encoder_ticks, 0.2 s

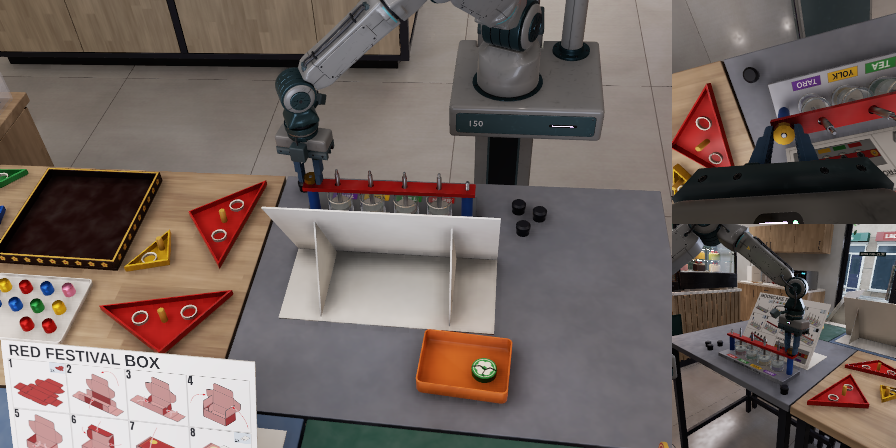R joints 24 43 -32 89 26 56 124, 461 -399 118, -1 0 -100, 13 99 0, 29. Torso joints 529. Base. Camera 1677 3 1202, -69 -20 -69, -19 98 -10
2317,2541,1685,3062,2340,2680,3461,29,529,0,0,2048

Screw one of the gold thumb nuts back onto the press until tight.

2300,2550,1656,3062,2366,2687,3568,19,529,0,0,2048
